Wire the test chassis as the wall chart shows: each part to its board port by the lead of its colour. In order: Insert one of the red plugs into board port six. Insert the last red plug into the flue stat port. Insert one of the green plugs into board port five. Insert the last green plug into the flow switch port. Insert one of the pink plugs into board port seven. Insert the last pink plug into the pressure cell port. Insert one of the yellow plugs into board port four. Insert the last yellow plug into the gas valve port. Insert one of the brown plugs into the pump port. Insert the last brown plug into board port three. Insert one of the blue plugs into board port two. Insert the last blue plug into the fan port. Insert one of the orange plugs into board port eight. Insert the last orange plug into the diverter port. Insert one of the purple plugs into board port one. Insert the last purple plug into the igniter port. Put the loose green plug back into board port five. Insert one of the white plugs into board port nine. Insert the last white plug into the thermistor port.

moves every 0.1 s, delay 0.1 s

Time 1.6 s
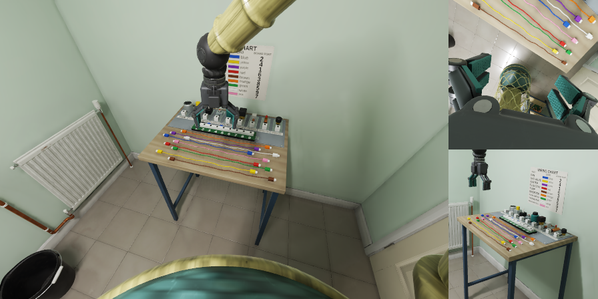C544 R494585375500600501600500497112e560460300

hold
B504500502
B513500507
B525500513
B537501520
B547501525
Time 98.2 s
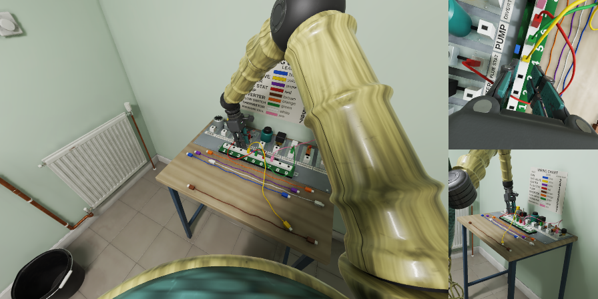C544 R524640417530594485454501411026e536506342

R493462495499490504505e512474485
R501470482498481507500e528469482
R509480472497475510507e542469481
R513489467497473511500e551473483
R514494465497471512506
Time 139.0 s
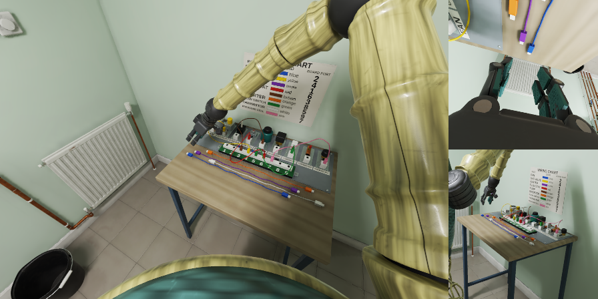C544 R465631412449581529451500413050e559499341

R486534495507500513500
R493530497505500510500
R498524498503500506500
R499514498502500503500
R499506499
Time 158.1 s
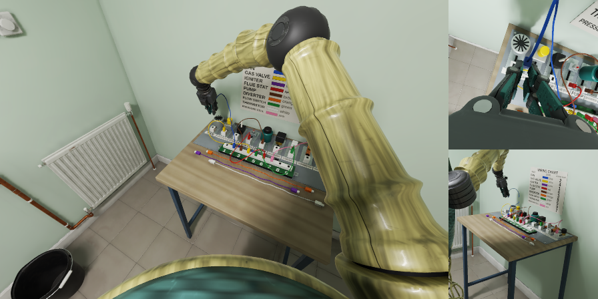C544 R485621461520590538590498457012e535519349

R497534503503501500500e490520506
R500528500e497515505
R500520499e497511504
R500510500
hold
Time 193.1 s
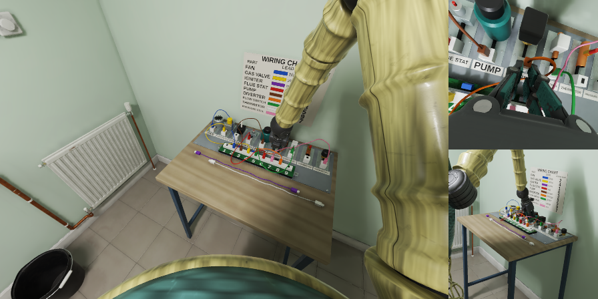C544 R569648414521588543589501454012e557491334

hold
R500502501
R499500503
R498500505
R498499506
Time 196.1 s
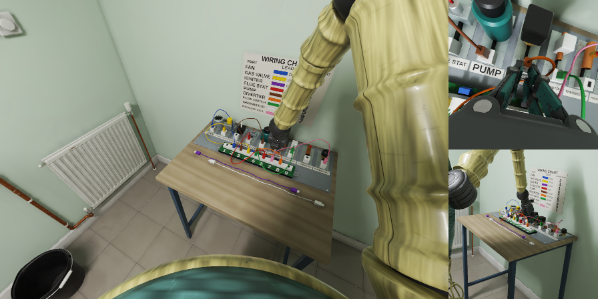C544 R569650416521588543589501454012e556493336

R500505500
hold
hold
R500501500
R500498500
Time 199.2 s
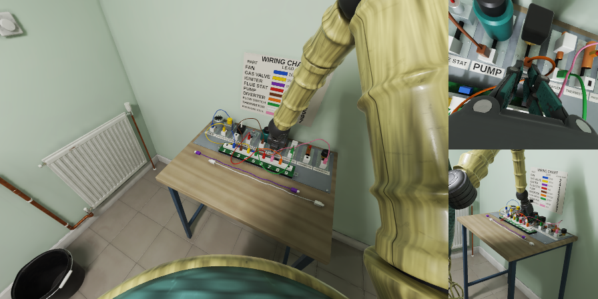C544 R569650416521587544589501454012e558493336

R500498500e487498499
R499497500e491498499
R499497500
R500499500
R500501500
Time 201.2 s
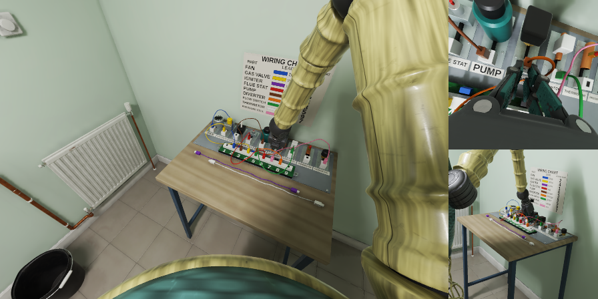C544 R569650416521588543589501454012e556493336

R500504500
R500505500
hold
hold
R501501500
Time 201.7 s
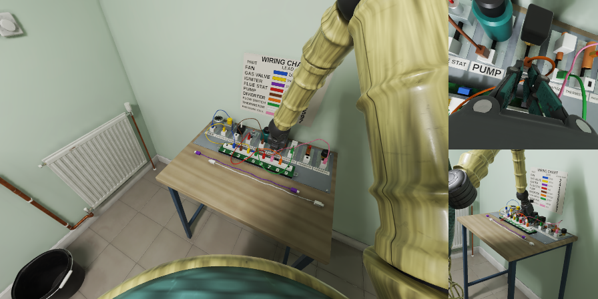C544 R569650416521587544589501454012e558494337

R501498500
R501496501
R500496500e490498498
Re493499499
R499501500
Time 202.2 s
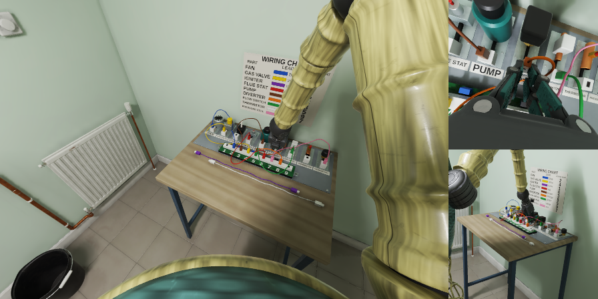C544 R569649416521588543589502454012e554492336

R500503500
R500504500
R500504500
R500505500
hold
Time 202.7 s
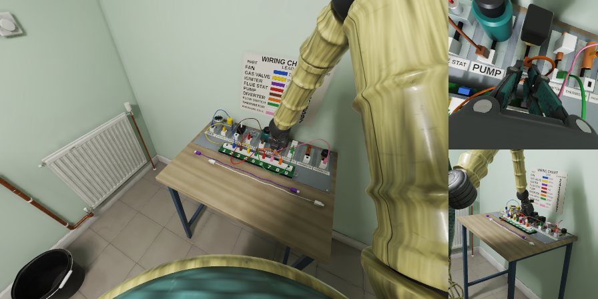C544 R569650416521588543589501454012e557493337

hold
R500503500
R500501500
hold
R500499499
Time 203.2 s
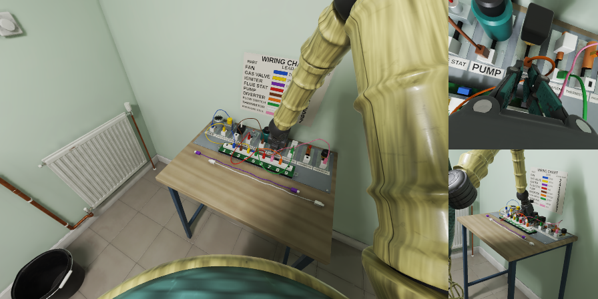C544 R569650416521588543589502454012e556493336

hold
R500500499
R499501499
R500502499
R500503499
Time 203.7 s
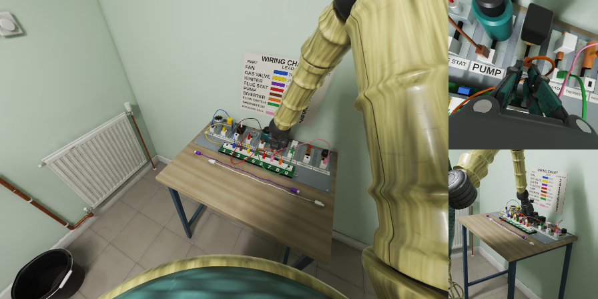C544 R569650416521588543589501454012e557493336

R500504499
hold
hold
R500505499
R500508499
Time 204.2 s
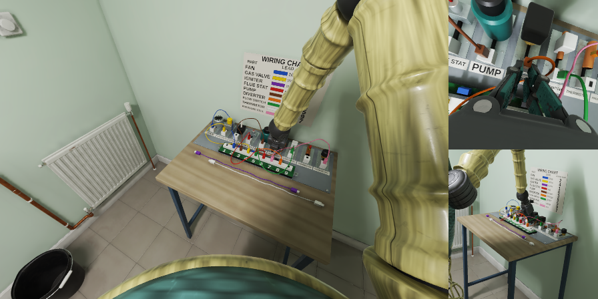C544 R569651416521588544589502454012e559494337

R500510499
R500511499
R500511499
R500508499
R500506499
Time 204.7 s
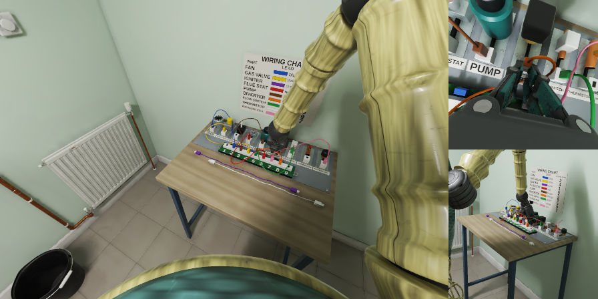C544 R569653416522587544589501454012e561495338

R500503499
R500501499
R500499499
R500498499
hold
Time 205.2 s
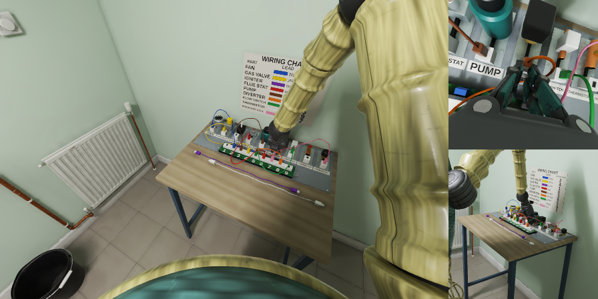C544 R569652416521588543589502454012e559495337

hold
R500498499500500500514
hold
hold
hold
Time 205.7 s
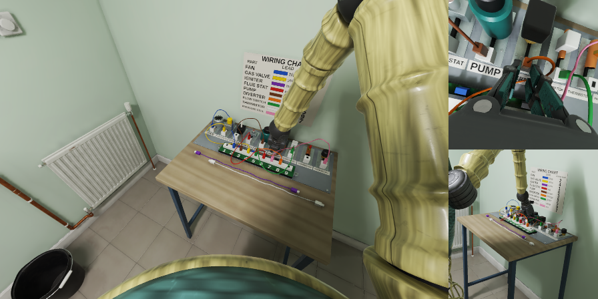C544 R569652416520588543589502454026e559494337

R499497499
R498491496
R496481492e482485488
R494473489e474478482
R493467487e485474478
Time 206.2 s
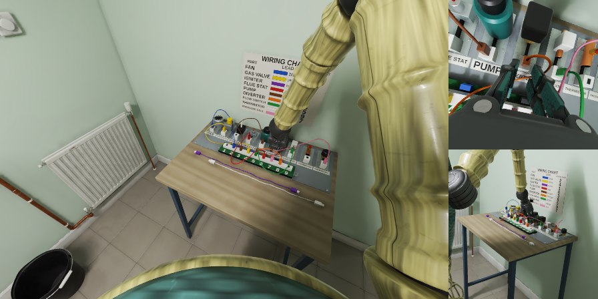C544 R568646413520588543589502454026e553488332

R493465485e505472475
R494466485e512473474
R495468486e514475475
R494474489
R495481492
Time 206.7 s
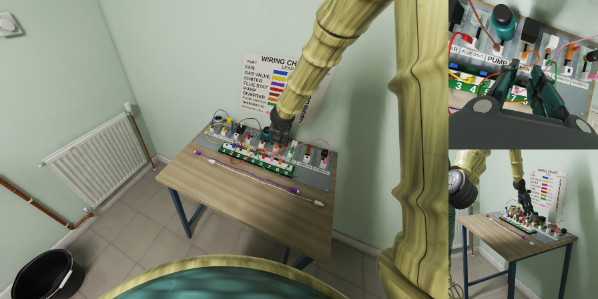C544 R564628406520588543589502454026e557474319

R498490495
R499496499
hold
hold
hold
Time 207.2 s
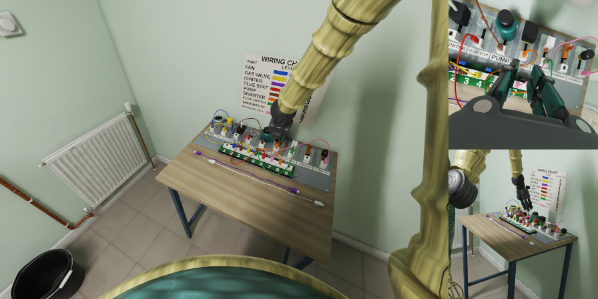C544 R563624404520588543589502454026e559472316

R494499500498503502500
R486498501496507504506
R476497502493512508500
R467496503491515511506e545515509
R460495503489518513500e540520513
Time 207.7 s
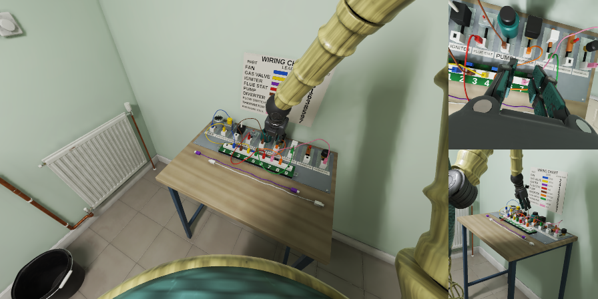C544 R555623405518593533582505442035e575476319

R455494504488521514503e531523516
R452495504488522515500e522524518
R452497505489521516503
R452499505490521517500
R452501505491522517503e509523517
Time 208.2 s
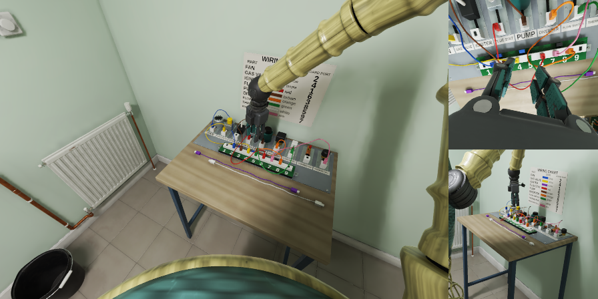C544 R531620407500600509551508415043e584487328

R451503505492522518500e507523517
R451505505494522518503e505521516
R452508506496522517500e503520514
R452510505497522518503e501520514
R452513505499522518500e499518513
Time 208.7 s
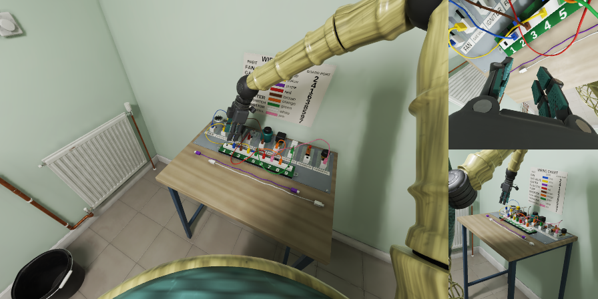C544 R507622409473596502515506401049e585496335

R454515506501522517500e495517513
R454518506502522517500
R454519505502522517500
R458521505503521517500
R464524504503518516500
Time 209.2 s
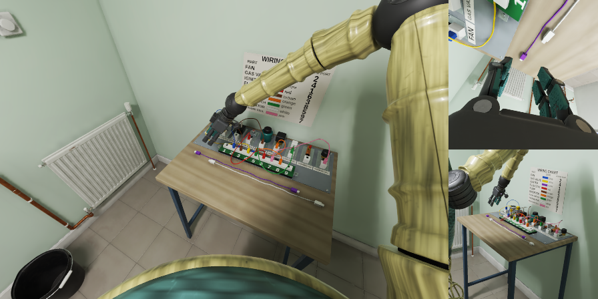C544 R480631413446582521468503405052e578507343

R475529502503513514500
R485531502504508511500
R493527501504504508500
R497520499503501506500
R499511498
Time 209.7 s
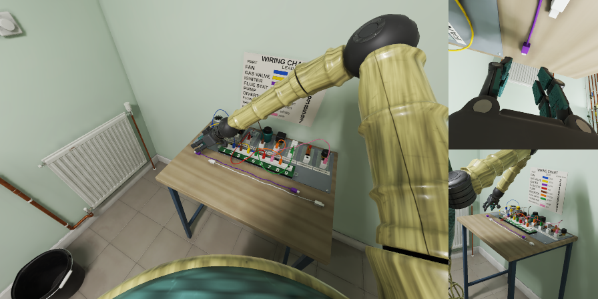C544 R470645414436568534453500412052e582525351

hold
hold
hold
R498503502502500503492
R497505504504499507480
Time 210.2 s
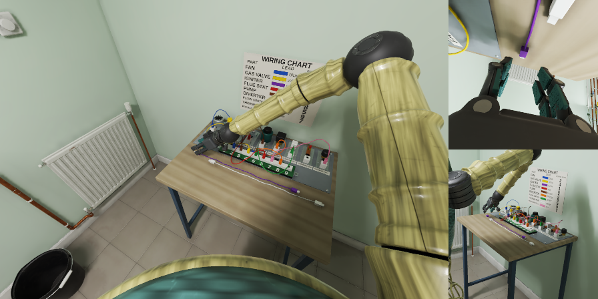C544 R470647414434566535453500412052e585529352

R497507505505499509500
R497507506506499511495
R495508505506499511500
R497509505505500509496
R499509503503500506500e515536499
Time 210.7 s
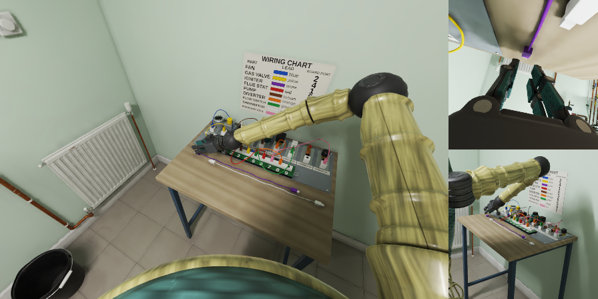C544 R467651417424551540454500411024e601557353

R499510502502500503500e509525499
R498509501e504518500
R498509500e502512500
R499504500e501507500
Re500501500
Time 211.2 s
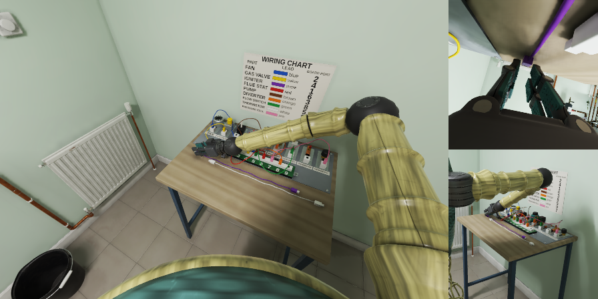C544 R467656418422547541454501411023e603564353

hold
R499500500500500500485
hold
hold
hold
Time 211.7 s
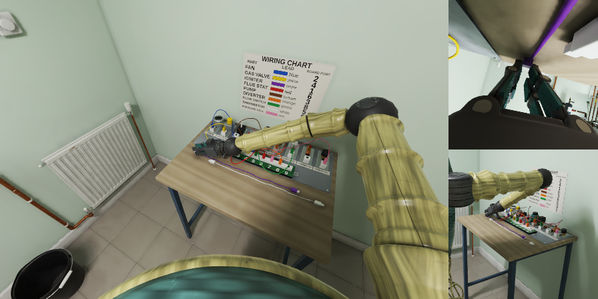C544 R467656418422547541454501411015e603565354

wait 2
R500492500
R500482500
R501469500499500499500
R503461501498500496500
R506462502496500492500
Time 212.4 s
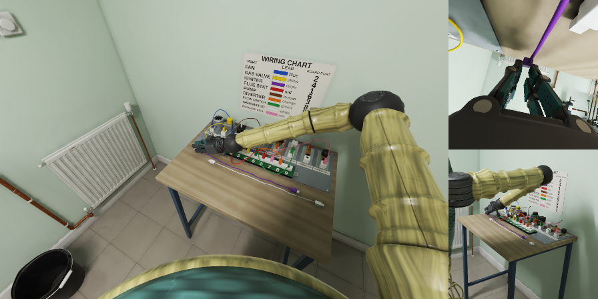C544 R467647418422548541454500411015e602551352

R508468503494500488500
R510471505492500485500
R513473506491500483500
R516474506490500481500e446428480
R518475506488500478500e440435478
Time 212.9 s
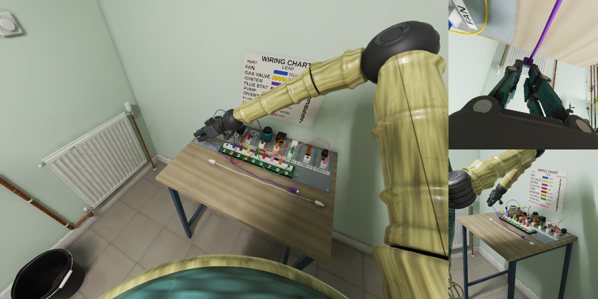C544 R473630420436569533454500411015e582512345

R521477507487500473500e431444477
R523478508485500470500e428459480
R524483509484500468500e430478487
R526489509484500468500e431495494
R526495509484500468500e433510501
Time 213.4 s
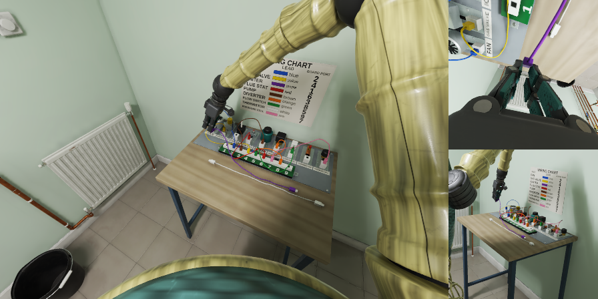C544 R486619424479597510454499411015e548495337

R525500508484500468500e437524507
R523504508485500468500e442535511
R520511507487500472500
R517520505489500477500
R512528503492499483500
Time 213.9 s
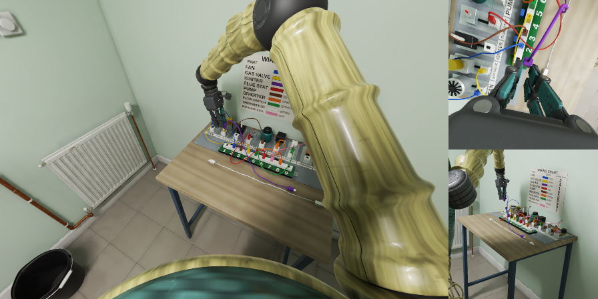C544 R498620428528595485454500411015e526508341

R506533501496499491500
R502532500
R500526499500500499500
R500517499e500510504
Re502505503
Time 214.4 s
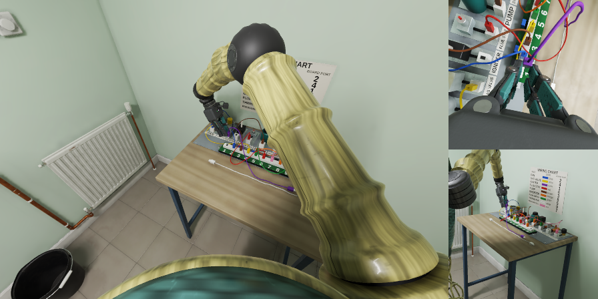C544 R501637429542588478454500411015e517525347

R500501500
hold
hold
R498507502
R497514504
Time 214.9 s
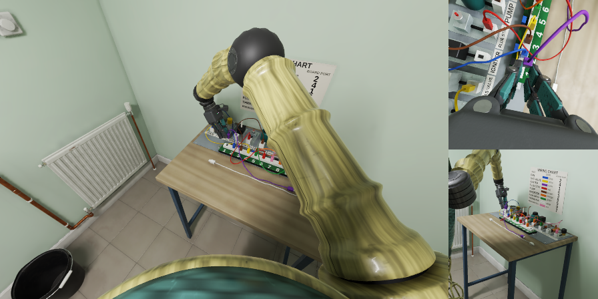C544 R501638429542588478454500411015e517525347

R497519504
R497520504501500500500
R498517502
R499513500
R499509500
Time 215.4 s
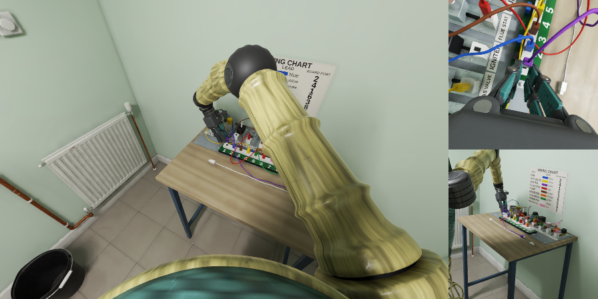C544 R500648431542588479454501411015e515534349

R500508500
R500506500
R500505500
hold
hold
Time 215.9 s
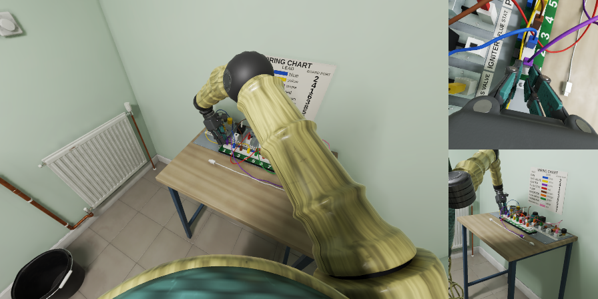C544 R499651431543588479454501411015e515536350

hold
R500505499
R500507499
R500510499e504506504
R500511500
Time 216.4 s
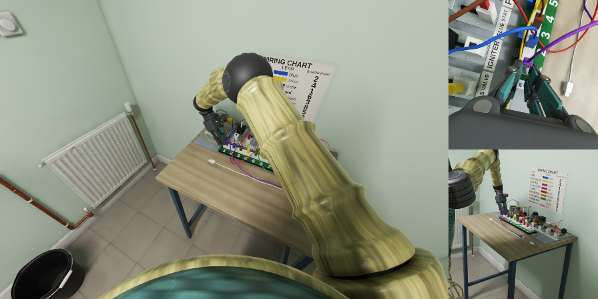C544 R499651431543588479454501411015e515538351

R500511500
R500508499
R500506499
R500504499
R500501500
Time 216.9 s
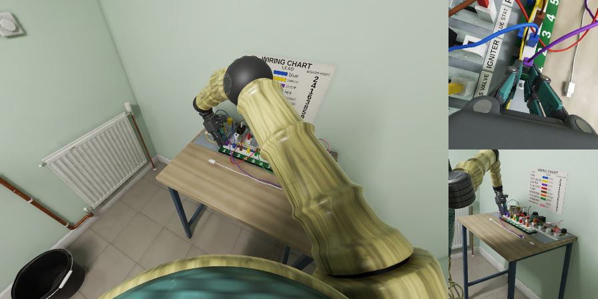C544 R499653431544587479454502411015e515538351

R500499500
hold
R500498500
hold
hold
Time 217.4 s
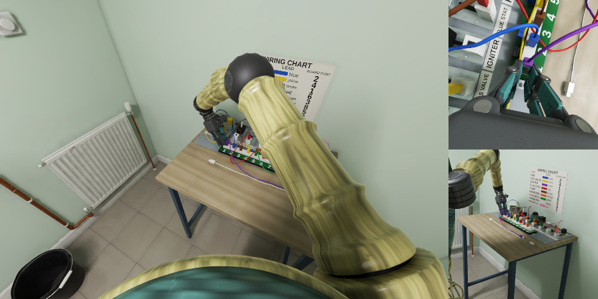C544 R499652431542588479454501411015e516537350

R500498500500500500511
hold
hold
hold
R498497500
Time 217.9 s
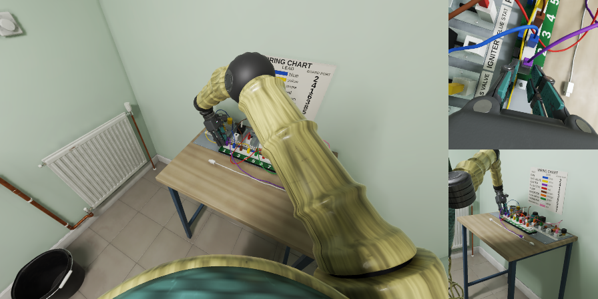C544 R499652431542588479454501411026e516537350

R495490502
R490480504e500496499
R486471507e505497501
R485465508500499500503e503495501
R485462508499498501503
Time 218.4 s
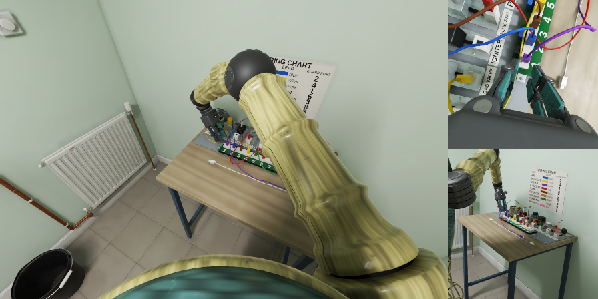C544 R495642433542588479454501411026e516534350

R491464502498492503503
R504471492497484507500
R516478484497478511505
R524485479496474513500e546449489
R527490477496473514504e555455490
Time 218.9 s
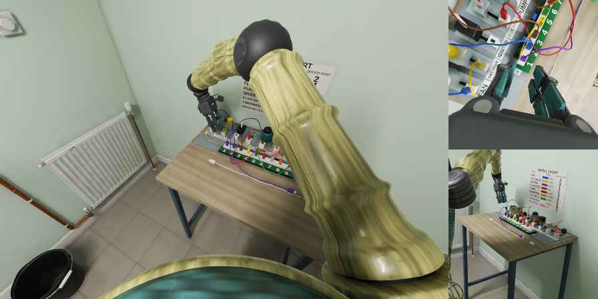C544 R496626430536592486480493402037e528513345

R527493477496473514500e558463491
R527493477495473513504e560472491
R527492477495473513500e563479492
R528493477495473513503e565486492
R528495476494473512500e566493492
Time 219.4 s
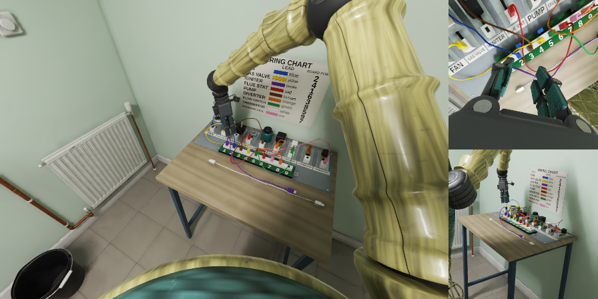C544 R510622417518598493534487407047e561498340

R528496476493473511500
R528497476492473510500
R528499476491473509505
R528500475490473508500e553516495
R529502475490473507500e548518496
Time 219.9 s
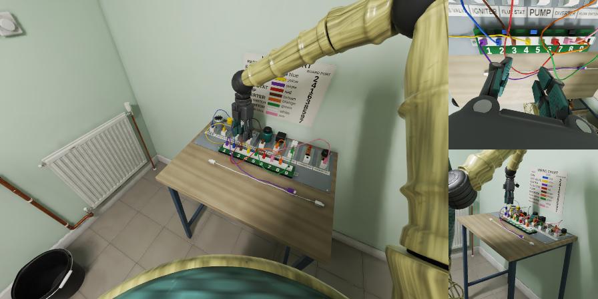C544 R526620404504599486579488439053e592501336

R529503475489472506500e539517496
R529504475489472504505e531516497
R528506476488473502500e524515498
R529508475488473501500e518514500
R529509476488472500503e513511500
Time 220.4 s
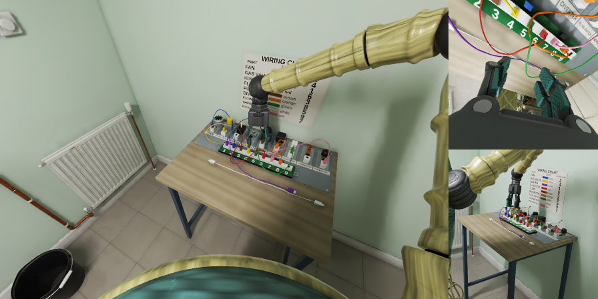C544 R540622392506595471598489484058e607507334

R529509476488472498504e508510502
R529511476488473497500
R529511476488473496500
R529511476488472496500e501505502
R529511477488472496500e502505502
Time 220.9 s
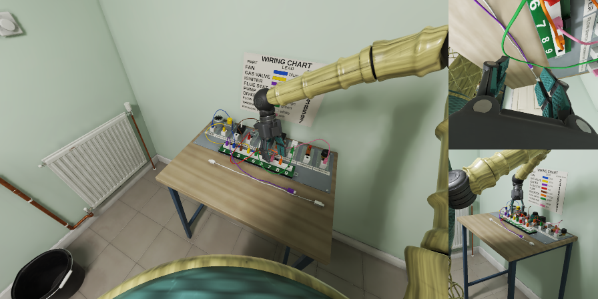C544 R556628378527587459592490538062e613512333

R529512477488473496500e501504502
R527514478489475495500e499504503
R524517480489477495500e496507506
R519522485490481494500e490510511
R512528490492487493500e485515516
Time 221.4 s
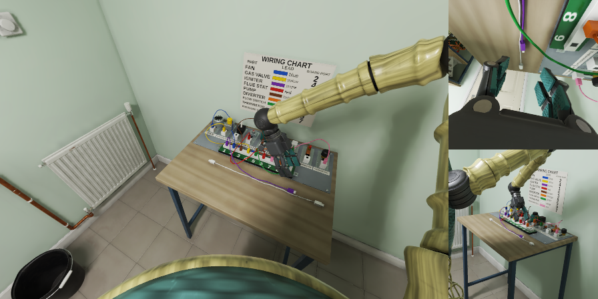C544 R572636366554575462559498581062e613516336

R507528494494493493500
R503521498496498495500
R500513500
R500505499500500499500
hold
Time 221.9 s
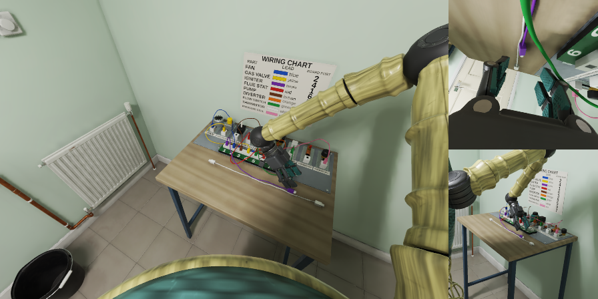C544 R574647363563567461551501586062e607522341

hold
R499500500
hold
R499500500500500499490
R499501498499498497500
R499503496497496494479
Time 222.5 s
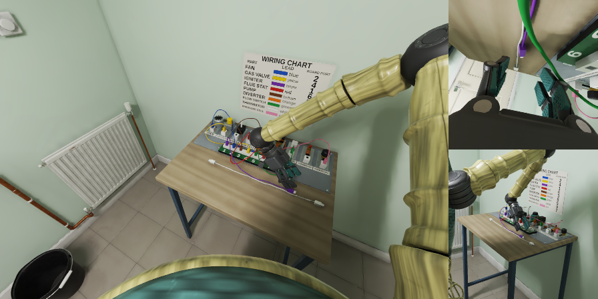C544 R574647363564567462551500586058e606522342

R499505494496494491500e479508512
R499506493495493490488
R499507493495493490500
R499507494496494491495
R500509496497496494500
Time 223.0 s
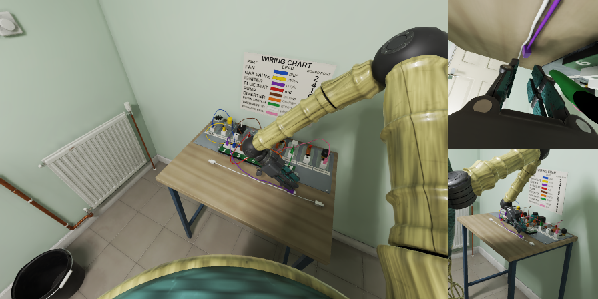C544 R574651360578551465541499591025e592526349

R501510498499498497500
R501510499
R501509499e500509503
hold
R500501500500500500500
